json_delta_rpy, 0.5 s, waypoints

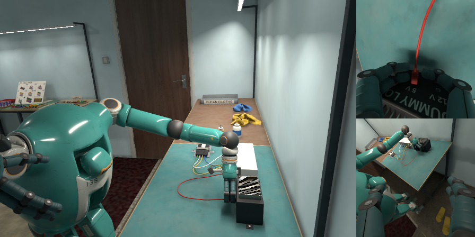R 331 -333 368, 29 73 -61, 73 -59 -35, 126, tips 0 -75 146, 12 74 147, -12 74 147. L 628 140 35, 7 -34 -94, -17 92 -34, 21, tips 0 19 130, 12 -18 130, -12 -18 131. Base. Camera 765 -618 631, -38 87 -31, 93 37 -7

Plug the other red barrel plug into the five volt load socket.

{"left": {"position": {"x": -19.4, "y": 10.4, "z": 50.5}, "rotation": {"roll": 2.3, "pitch": -1.7, "yaw": 0.5}, "thumb": {"thumb_x": 0.0, "thumb_y": -0.3, "thumb_z": 0.2}, "index": {"index_x": 0.0, "index_y": -0.1, "index_z": 0.1}, "middle": {"middle_x": 0.0, "middle_y": 0.1, "middle_z": 0.1}}}
